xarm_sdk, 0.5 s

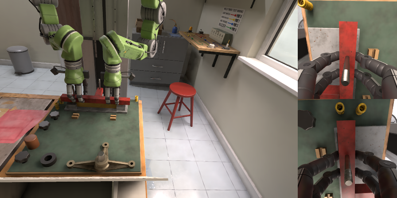R 273 -66 73, -3 1 -100, -100 1 3, 19, tips 19 -18 146, 18 17 146, -18 18 146, -18 -18 146. L 275 83 73, -3 1 -100, 100 0 -3, 19, tips 18 17 146, 18 -18 146, -18 -18 146, -18 17 146. Base. Camera 872 153 487, -82 13 -55, 7 99 12
right.set_servo_cartesian([273.4, -66.4, 73.5, 178.3, 0.4, -90.5])
right.set_gripper_position(131)
right.move_thumb(18.5, -17.9, 146.0)
right.move_index(18.4, 17.5, 146.4)
right.move_middle(-18.4, 17.6, 146.2)
right.move_ring(-18.4, -17.8, 145.7)
left.set_servo_cartesian([274.8, 82.9, 73.1, -178.0, -0.4, 89.7])
left.set_gripper_position(131)
left.move_thumb(18.4, 17.5, 145.6)
left.move_index(18.4, -18.0, 146.2)
left.move_middle(-18.4, -18.0, 146.2)
left.move_ring(-18.4, 17.5, 146.2)
base.move(0.0, 0.0, 0.0)

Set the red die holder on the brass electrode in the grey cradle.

right.set_servo_cartesian([273.0, -66.3, 70.3, 178.2, 0.6, -90.6])
right.set_gripper_position(32)
right.move_thumb(18.5, 7.7, 133.5)
right.move_index(18.4, -19.2, 125.7)
right.move_middle(-18.4, -17.2, 126.5)
right.move_ring(-18.4, 15.7, 127.5)
left.set_servo_cartesian([273.8, 82.8, 69.2, -177.9, -0.3, 89.7])
left.set_gripper_position(30)
left.move_thumb(18.4, -5.6, 134.1)
left.move_index(18.4, 17.0, 126.8)
left.move_middle(-18.4, 17.1, 126.8)
left.move_ring(-18.4, -17.7, 126.9)
base.move(0.1, -0.1, 0.0)
